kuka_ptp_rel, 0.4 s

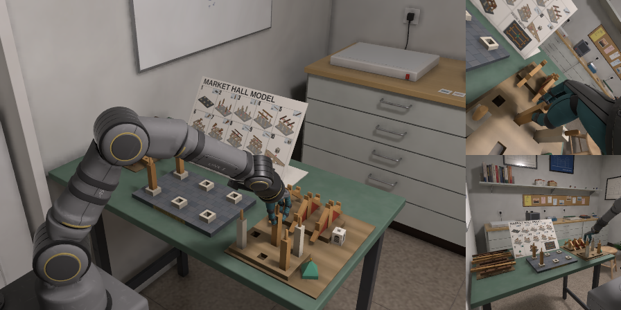R joints 33 25 4 99 35 28 -57, 527 -195 100, 0 0 -100, 100 0 0, 13, tips 13 27 104, 18 54 105, 3 53 106. Torso joints 507. Base. Camera -295 -701 803, 69 54 -48, 62 -79 0

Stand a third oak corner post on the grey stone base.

PTP_REL {A1 -7.97, A2 -2.65, A3 -2.62, A4 -1.51, A5 -6.28, A6 1.29, A7 11.56}
GRIP(0.3)
